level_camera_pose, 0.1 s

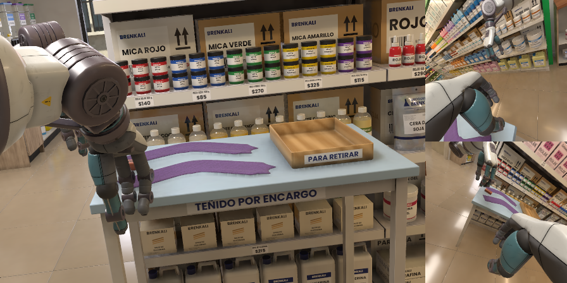R -161 290 643, 0 100 0, 17 0 98, 40, tips 21 28 153, 30 88 155, 6 88 154. L -319 258 949, 0 100 0, -72 1 69, 40, tips 21 -28 153, 30 -88 154, 6 -88 154. Base. Camera 406, -3 28 96, 100 9 0
R460572411500600500517500598040t500500500i500500500m500500500 L420565487500600500428501569040t500500500i500500500m500500500 B500500500

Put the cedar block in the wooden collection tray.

R460573410499600500517500598040 L421565487500600500428500569040i500499500 B516482538
